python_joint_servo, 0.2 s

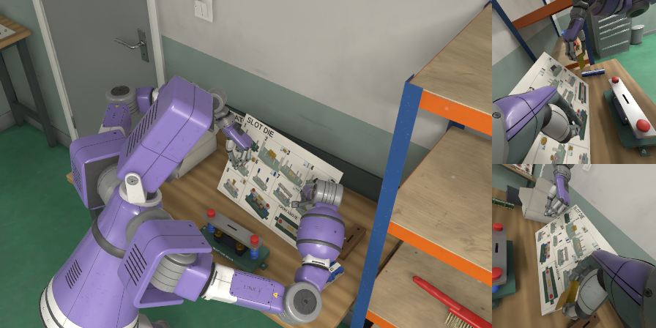R joints 84 36 -46 97 78 -77 -16, 540 -82 203, 1 5 -100, 46 89 4, 42, tips 14 17 124, 24 75 126, 6 75 125, -10 42 56. L joints 107 67 -81 105 106 -65 -14, 465 214 205, -21 -5 -98, -61 79 9, 0, tips 15 -44 122, 24 -52 125, 6 -51 125, -10 -41 60. Torso joints 439. Base. Camera -188 -937 1398, 38 64 -67, 85 -52 -1
right.servo_j([1.458, 0.636, -0.801, 1.692, 1.357, -1.343, -0.278])
right.gripper.move(0.042)
right.move_thumb(0.014, 0.017, 0.124)
right.move_index(0.024, 0.075, 0.126)
right.move_middle(0.006, 0.075, 0.125)
right.move_ring(-0.010, 0.042, 0.056)
left.servo_j([1.875, 1.174, -1.411, 1.840, 1.851, -1.126, -0.243])
left.gripper.move(0.000)
left.move_thumb(0.015, -0.044, 0.122)
left.move_index(0.024, -0.052, 0.125)
left.move_middle(0.006, -0.051, 0.125)
left.move_ring(-0.010, -0.041, 0.060)
torso.move(0.439)
base.move(0.000, 0.000, 0.000)

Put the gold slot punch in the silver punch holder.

right.servo_j([1.433, 0.614, -0.812, 1.786, 1.410, -1.367, -0.320])
right.gripper.move(0.027)
right.move_thumb(0.016, 0.039, 0.119)
right.move_index(0.023, 0.062, 0.123)
right.move_middle(0.005, 0.064, 0.122)
left.move_index(0.023, -0.051, 0.125)
left.move_middle(0.005, -0.051, 0.125)
